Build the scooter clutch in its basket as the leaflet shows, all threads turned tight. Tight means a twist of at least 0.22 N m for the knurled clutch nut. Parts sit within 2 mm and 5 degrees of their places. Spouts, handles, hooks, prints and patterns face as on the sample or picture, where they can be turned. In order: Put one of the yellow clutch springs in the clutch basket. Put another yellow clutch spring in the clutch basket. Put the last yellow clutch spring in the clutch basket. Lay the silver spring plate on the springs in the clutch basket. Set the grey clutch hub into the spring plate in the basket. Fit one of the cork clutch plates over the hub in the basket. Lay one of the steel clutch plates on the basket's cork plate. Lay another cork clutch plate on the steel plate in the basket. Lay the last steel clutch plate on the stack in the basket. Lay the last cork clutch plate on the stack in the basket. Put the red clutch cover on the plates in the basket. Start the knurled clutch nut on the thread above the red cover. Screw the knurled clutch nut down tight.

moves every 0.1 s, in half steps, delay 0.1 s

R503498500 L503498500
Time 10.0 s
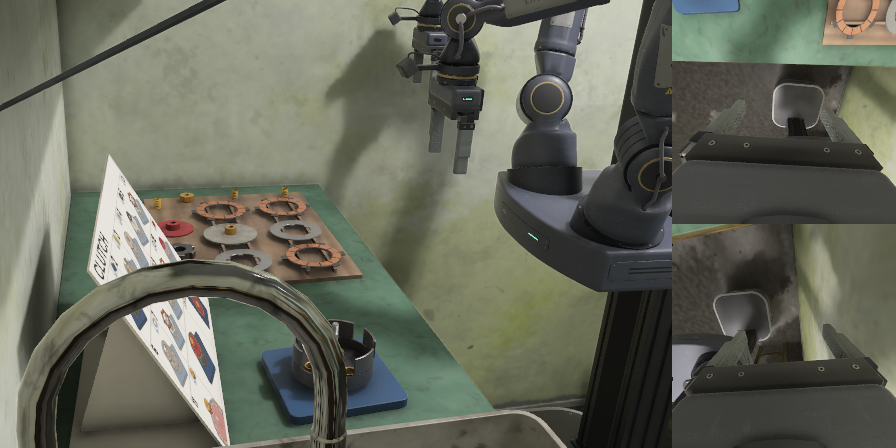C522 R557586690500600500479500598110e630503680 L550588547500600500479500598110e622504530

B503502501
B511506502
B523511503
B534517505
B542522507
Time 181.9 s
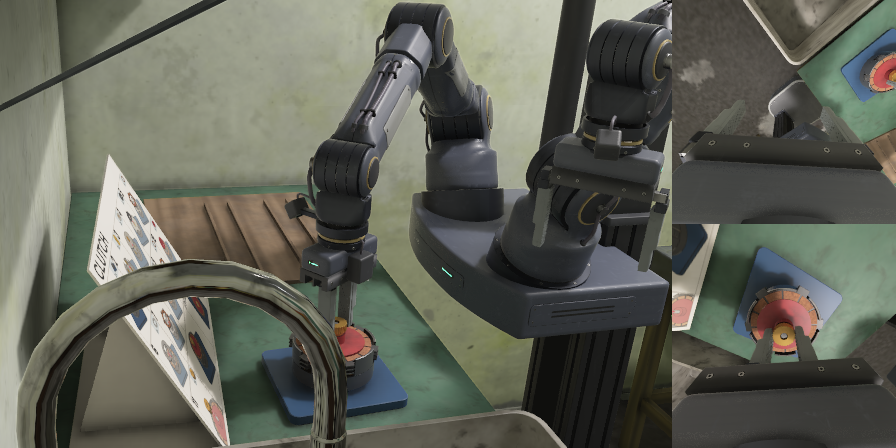C522 R507631480500600500562500579031e533537545 L579587451500600500412500548110e635510504

hold
R501500502500502500500
R501488502500502500534
R502466503
R503438508
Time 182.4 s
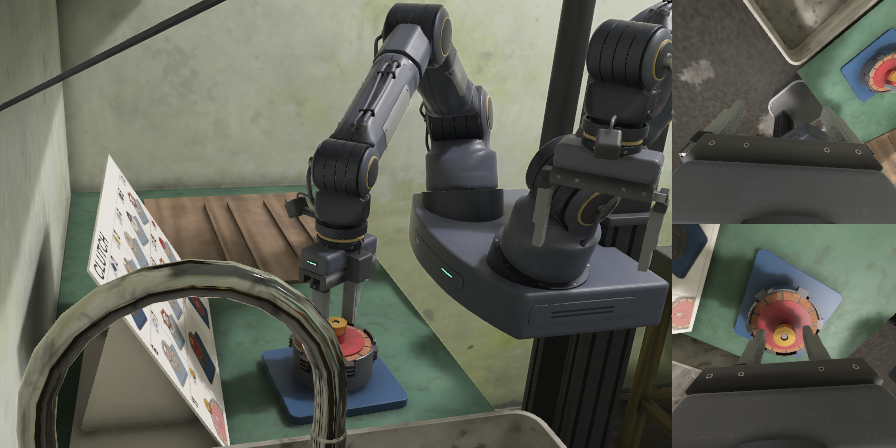C522 R506631480500600500563500577060e533537545 L579586451500600500412500548110e635510504

R503416518
R502408536
R499420560
R500438564
R501456552
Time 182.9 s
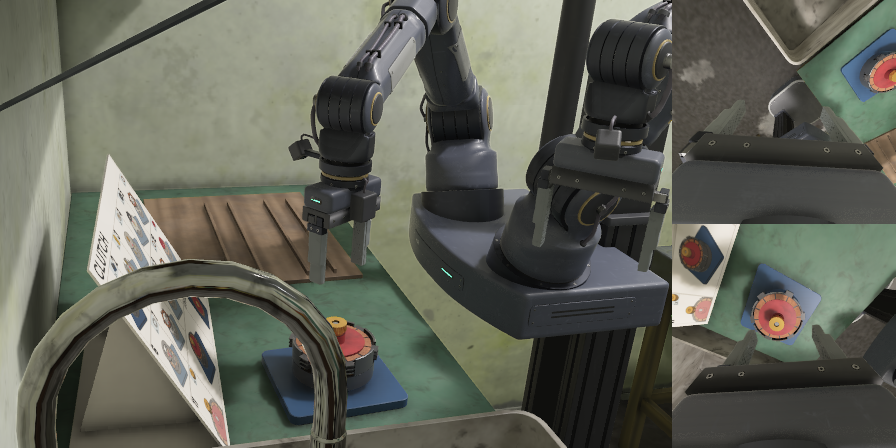C522 R506610488500600500563500577080e536524556 L579586451500600500412500548110e635510504

R500474534
R499490516
hold
hold
hold
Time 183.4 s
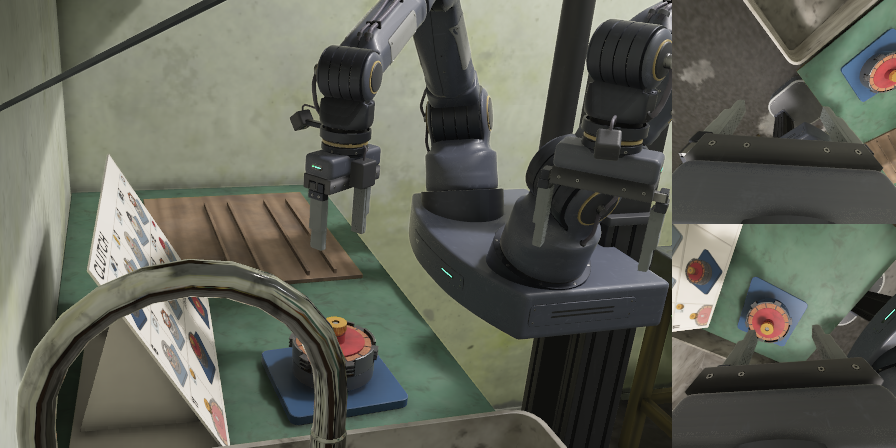C522 R506604495500600500563500577080e536518562 L579586451500600500412500548110e635510504

R502498503
hold
hold
hold
hold
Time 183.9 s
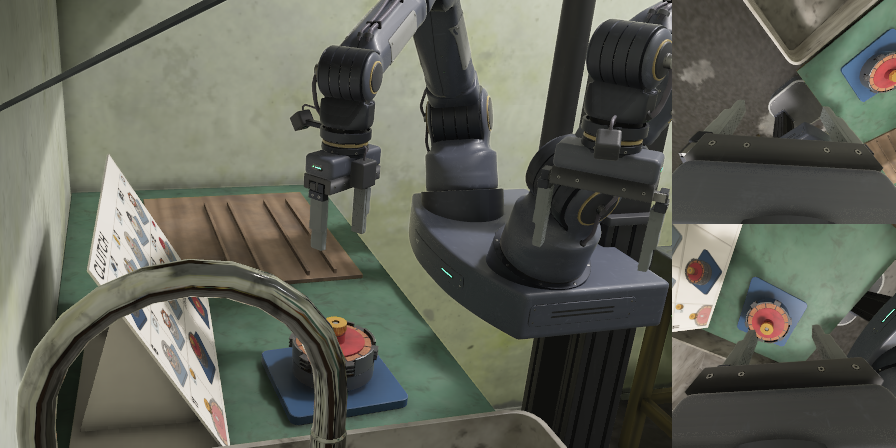C522 R506604495500600500563500577080e537518562 L579586451500600500412500548110e635510504

hold
hold
hold
hold
hold
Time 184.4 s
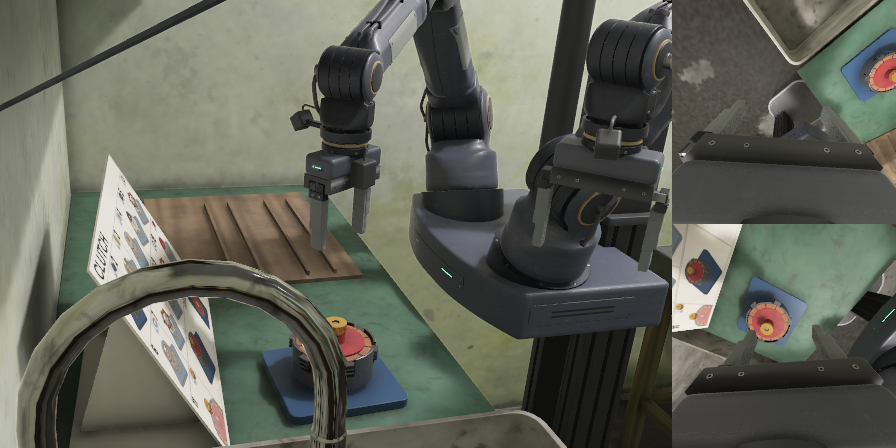C522 R506604495500600500563500577080e537518562 L579586451500600500412500548110e635510504

done
